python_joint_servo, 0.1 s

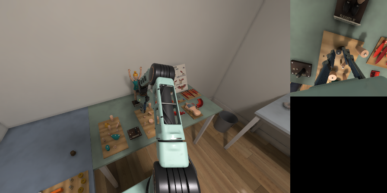R joints 24 60 14 74 -18 48 -36, 609 -165 50, -1 -1 -100, 52 -85 1, 30. Torso joints 359. Base. Camera -3 100 765, 70 -32 -64, -41 -91 0
arm.servo_j([0.419, 1.054, 0.249, 1.298, -0.311, 0.833, -0.633])
arm.gripper.move(0.030)
torso.move(0.359)
base.move(0.000, 0.000, 0.000)

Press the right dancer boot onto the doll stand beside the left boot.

arm.gripper.move(0.000)
